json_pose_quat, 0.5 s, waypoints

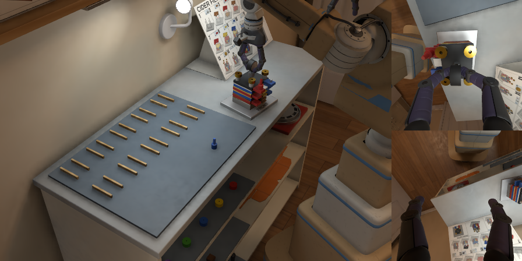R 387 -134 267, 0 0 -100, 0 100 0, 126, tips 0 -74 146, 0 74 147. L 429 213 148, -3 -3 -100, 97 25 -4, 10, tips 0 13 145, 0 -14 146. Base. Camera -539 1041 871, 67 -42 -62, -53 -85 0
{"right": {"position": [0.387, -0.134, 0.267], "rotation": [0.001, 0.000, -1.000, 0.001], "gripper": 0.126, "thumb": [0.000, -0.074, 0.146], "index": [0.000, 0.074, 0.147]}, "left": {"position": [0.429, 0.213, 0.148], "rotation": [0.005, -0.613, -0.790, 0.022], "gripper": 0.010, "thumb": [0.000, 0.013, 0.145], "index": [0.000, -0.014, 0.146]}, "base": [0.000, 0.000, 0.000]}

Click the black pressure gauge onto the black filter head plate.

{"left": {"position": [0.429, 0.213, 0.144], "gripper": 0.000, "thumb": [0.000, -0.021, 0.123], "index": [0.000, 0.036, 0.105]}}
